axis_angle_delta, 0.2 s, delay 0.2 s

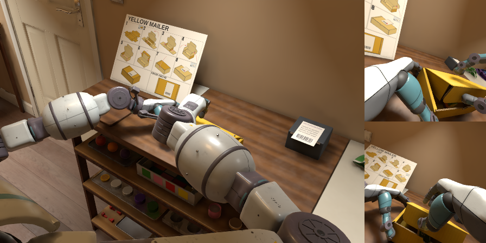R 808 -9 966, 46 22 -86, 88 -1 47, 48, tips 22 24 153, 30 91 154, 6 92 154. L 846 57 877, -7 -84 -53, -100 5 5, 119, tips 21 20 148, 29 -135 150, 6 -133 153. Base. Camera 56 -507 1624, 66 47 -59, 59 -81 1

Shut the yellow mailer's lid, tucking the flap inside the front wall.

right position: 0.1 -0.1 -0.5; rotation: -0.23 -0.92 -0.32 1.5; gripper: 4.3; thumb: -0.1 0.4 0.0; index: 0.0 0.0 0.0; middle: 0.0 0.1 0.0
left position: -0.1 0.0 0.1; rotation: 0.15 -0.47 -0.87 0.6; thumb: -0.2 -0.4 0.1; index: 0.1 1.1 0.4; middle: 0.0 0.5 0.0
